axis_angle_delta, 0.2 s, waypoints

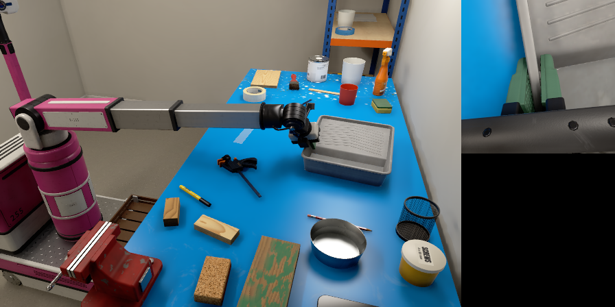R 1061 60 895, 32 50 -80, 95 -13 30, 10. Camera 1090 -1036 1538, -24 81 -54, 96 28 -2

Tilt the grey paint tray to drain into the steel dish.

position: 0.0 0.0 1.3; rotation: 0.03 -0.96 0.28 0.2; gripper: 0.0
